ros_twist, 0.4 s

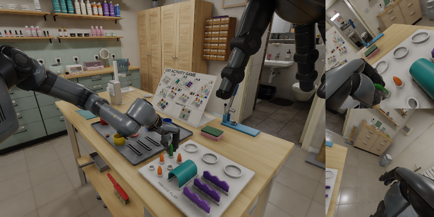R 649 -169 1264, 0 -1 -100, 100 0 0, 96, tips 17 -13 122, 29 106 123, 6 107 125, -18 107 121. L 590 210 914, 5 0 -100, -83 -56 -5, 5, tips 17 -34 123, 24 -58 125, 6 -55 124, -14 -43 56. Camera 493 -353 1319, 11 92 -38, 99 -12 -1

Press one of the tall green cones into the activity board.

right_twist: {linear: {x: 0.000, y: 0.001, z: 0.001}, angular: {x: 0.00, y: 0.00, z: 0.00}}
right_gripper: {position: 0.096}
right_thumb: {thumb_x: 0.000, thumb_y: 0.000, thumb_z: 0.000}
right_index: {index_x: 0.000, index_y: 0.000, index_z: 0.000}
right_middle: {middle_x: 0.000, middle_y: 0.000, middle_z: 0.000}
right_ring: {ring_x: 0.000, ring_y: 0.000, ring_z: 0.000}
left_twist: {linear: {x: 0.000, y: 0.000, z: -0.031}, angular: {x: 0.00, y: 0.00, z: 0.00}}
left_gripper: {position: 0.000}
left_thumb: {thumb_x: 0.003, thumb_y: -0.026, thumb_z: -0.021}
left_index: {index_x: -0.003, index_y: 0.008, index_z: -0.004}
left_middle: {middle_x: 0.000, middle_y: 0.008, middle_z: -0.006}
left_ring: {ring_x: 0.000, ring_y: 0.000, ring_z: 0.000}
